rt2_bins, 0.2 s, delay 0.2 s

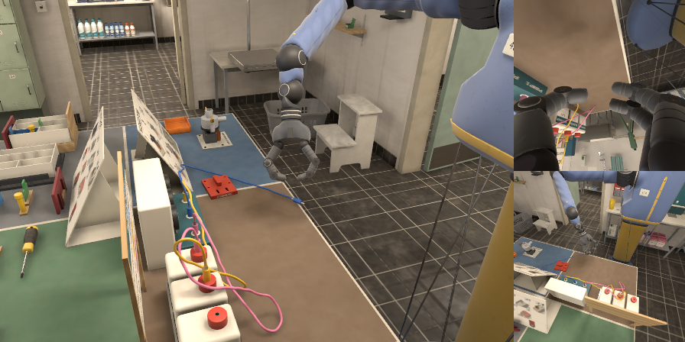R 504 -359 154, 15 50 -85, -90 42 9, 34, tips 0 -29 159, 15 28 160, -15 27 160. Base. Camera 900 581 764, -26 -83 -49, -96 29 0

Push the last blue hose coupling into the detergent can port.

0 116 110 117 106 124 175 198 128 128 128 128 128 128 128 128 128 128 128 128
